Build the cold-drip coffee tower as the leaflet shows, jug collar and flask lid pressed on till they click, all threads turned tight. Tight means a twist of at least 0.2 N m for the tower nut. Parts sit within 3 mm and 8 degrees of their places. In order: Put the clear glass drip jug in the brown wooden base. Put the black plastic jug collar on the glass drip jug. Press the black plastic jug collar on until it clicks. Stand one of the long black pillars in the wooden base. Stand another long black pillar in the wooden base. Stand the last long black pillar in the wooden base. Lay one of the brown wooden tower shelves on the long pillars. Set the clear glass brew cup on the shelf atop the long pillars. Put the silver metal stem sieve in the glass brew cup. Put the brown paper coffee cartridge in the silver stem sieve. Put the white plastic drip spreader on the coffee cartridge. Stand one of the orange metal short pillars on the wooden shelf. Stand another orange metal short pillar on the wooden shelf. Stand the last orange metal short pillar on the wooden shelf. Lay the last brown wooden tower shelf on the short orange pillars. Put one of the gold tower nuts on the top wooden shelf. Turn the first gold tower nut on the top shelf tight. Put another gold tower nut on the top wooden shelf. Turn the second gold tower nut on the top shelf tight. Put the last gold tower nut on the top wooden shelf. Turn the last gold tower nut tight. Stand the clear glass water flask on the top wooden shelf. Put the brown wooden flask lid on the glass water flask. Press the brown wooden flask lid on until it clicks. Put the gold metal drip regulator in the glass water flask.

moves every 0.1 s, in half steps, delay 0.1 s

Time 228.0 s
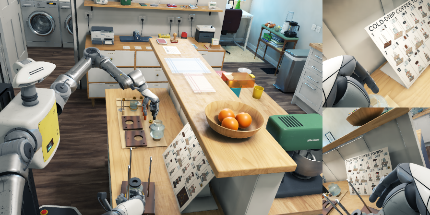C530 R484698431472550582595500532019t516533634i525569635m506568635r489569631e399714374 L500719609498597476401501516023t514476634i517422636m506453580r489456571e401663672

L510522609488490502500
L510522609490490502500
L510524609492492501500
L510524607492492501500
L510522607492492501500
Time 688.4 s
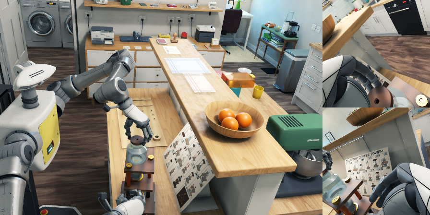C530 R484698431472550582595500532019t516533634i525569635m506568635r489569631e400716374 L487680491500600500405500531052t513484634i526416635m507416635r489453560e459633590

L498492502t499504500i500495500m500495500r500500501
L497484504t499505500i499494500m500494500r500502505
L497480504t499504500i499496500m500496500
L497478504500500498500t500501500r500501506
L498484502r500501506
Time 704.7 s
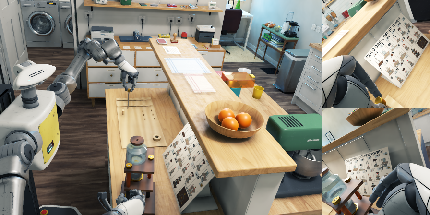C530 R484698431472550582595500532019t516533634i525569635m506568635r489569631e400716374 L469671588500600500403500523003t516463634i518437635m507452568r489453560e399647667

L517460401498504500500
L517458401498504500500
L517460401500504500500
L515460399500504498500
L515462399e569464415
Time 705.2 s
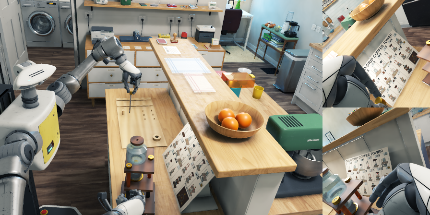C530 R484698431472550582595500532019t516533634i525569635m506568635r489569631e400716374 L474660561499600500403499526003t516463634i518437635m507452568r489453560e427639650

L515462399498502498500e560464412
L517464401498504500500e554466409
L517466401
L517466401498502498500
L517468399498502498500
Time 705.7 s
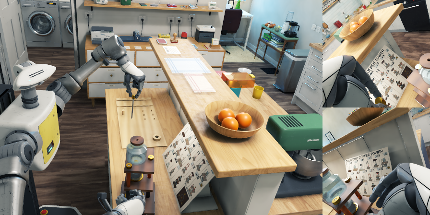C530 R484698431472550582595500532019t516533634i525569635m506568635r489569631e400716374 L479650534499600500404499529003t516463634i518437635m507452568r489453560e443629625

L517470399498502498500
L518474397498502498500
L517478399498502498500
L516486405
L515496415498502498500e509494416
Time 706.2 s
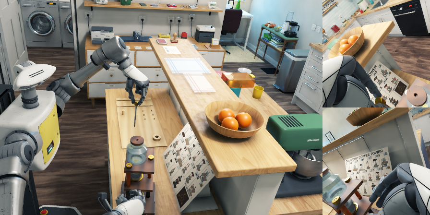C530 R484698431472550582595500532019t516533634i525569635m506568635r489569631e400716374 L485643506499600501405499530003t516463634i518437635m507452568r489453560e451623598

L509508441
L505516468
L501512492
L500504502
hold
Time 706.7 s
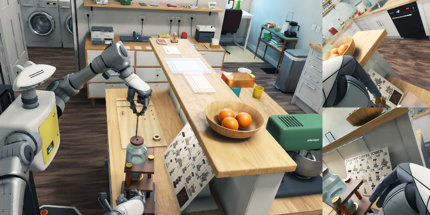C530 R484698431472550582595500532019t516533634i525569635m506568635r489569631e400716374 L488645491500600501405500531003t516463634i518437635m507452568r489453560e452622585

hold
hold
hold
L497498506
L497498508
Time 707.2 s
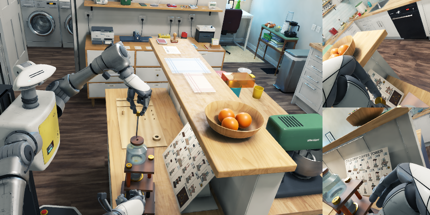C530 R484698431472550582595500532019t516533634i525569635m506568635r489569631e400716374 L488645491500600500405500531003t516463634i518437635m507452568r489453560e452622585

hold
hold
hold
L496502501501500496500
L494506501503500492500
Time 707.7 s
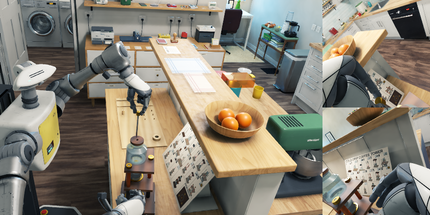C530 R484698431472550582595500532019t516533634i525569635m506568635r489569631e400716374 L488645492500600500405500531003t516463634i518437635m507452568r489453560e453623585

L496508501503500492500
L496508501
L498510502
L497510504
L497506504
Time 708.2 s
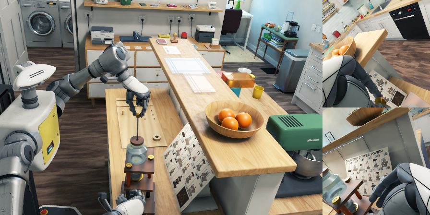C530 R484698431472550582595500532019t516533634i525569635m506568635r489569631e400716374 L487648492504600502405504531003t516463634i518437635m507452568r489453560e453623585

hold
hold
L498518502
L498542502
L500564502
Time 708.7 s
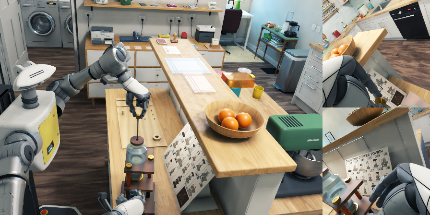C530 R484698431472550582595500532019t516533634i525569635m506568635r489569631e400716374 L487650492504600502405504531003t516463634i518437635m507452568r489453560e454624586

L499576504
L497580504
L495578503e519532505
L496562501
L498542502
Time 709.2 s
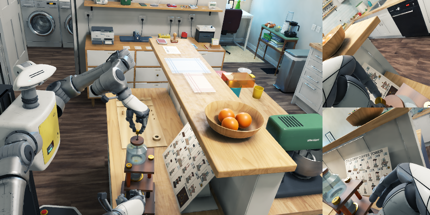C530 R484698431472550582595500532019t516533634i525569635m506568635r489569631e400716374 L488670492504600502405504531003t516463634i518437635m507452568r489453560e459632589

L498522502
hold
hold
Lt502493498i501508498
L497496504t501498499i500503499
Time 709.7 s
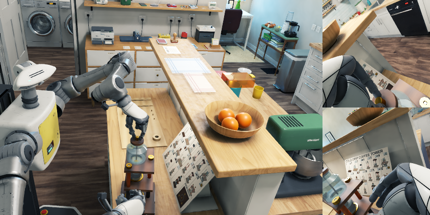C530 R484698431472550582595500532019t516533634i525569635m506568635r489569631e400716374 L488676492504600502405504531003t516463634i518437635m507452568r489453560e460635589

Lt500501500i500499500
hold
Li500499500
L498496502t500501500i500499500
L498494502t500503500i500497500
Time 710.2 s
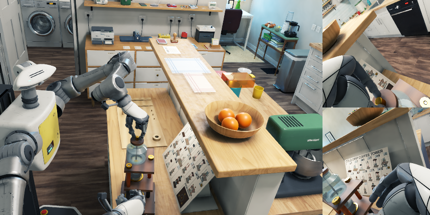C530 R484698431472550582595500532019t516533634i525569635m506568635r489569631e400716374 L488676492504600502405503531006t516465634i518435636m507452568r489453560e460635589

L498490502t499507500i500493500m500501503r500501503
L498476502t498510500i499490500m500501505r500503506
L495464505t498511500i499488500m500502508r500503507
L487462518t498511500i499488500m500501508r500502507
L478470537t498511500i499489500m499500507
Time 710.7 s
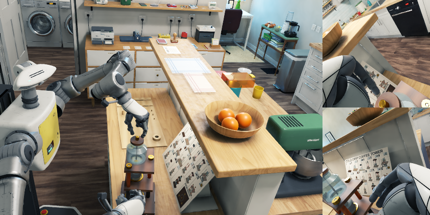C530 R484698431472550582595500532019t516533634i525569635m506568635r489569631e400716374 L488671492504600502405504531020t514475634i517424636m507453573r489456566e459633589

L466476566t499509500i500491500r500500503
L454482588
L448488601r500500501
L446490603i500499500e464494592
L447494599e458494591
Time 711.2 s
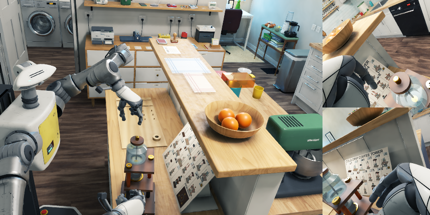C530 R484698431472550582595500532019t516533634i525569635m506568635r489569631e400716374 L478666509505600501405505531038t513486634i517412636m506453580r489456571e454631606

L449494593
L460496575
L472498552
L484500526
L493500509
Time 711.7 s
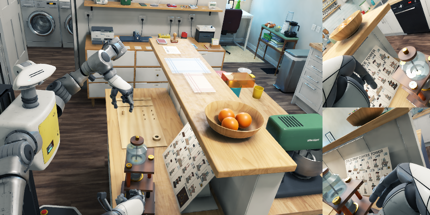C530 R484698431472550582595500532019t516533634i525569635m506568635r489569631e400716374 L467665530505600501405505531038t512487634i516412636m506453580r489456571e443630626

hold
hold
hold
hold
hold
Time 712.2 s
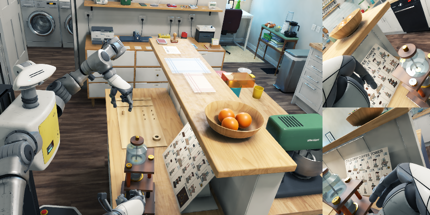C530 R484698431472550582595500532019t516533634i525569635m506568635r489569631e400716374 L467665531504600502405504531038t512487634i516412636m506453580r489456571e443630627

hold
hold
hold
hold
hold
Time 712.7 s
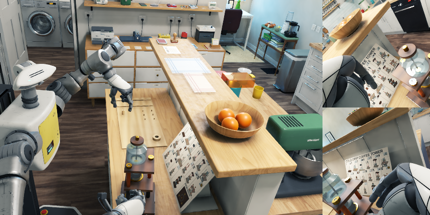C530 R484698431472550582595500532019t516533634i525569635m506568635r489569631e400716374 L467665531504600502405504531038t512487634i516412636m506453580r489456571e443630627

hold
hold
hold
hold
hold
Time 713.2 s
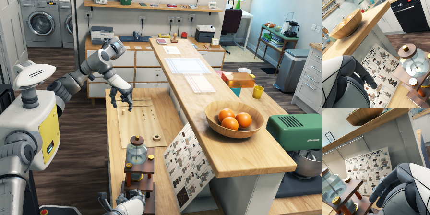C530 R484698431472550582595500532019t516533634i525569635m506568635r489569631e400716374 L467665531504600502405504531038t512487634i516412636m506453580r489456571e443630627

done
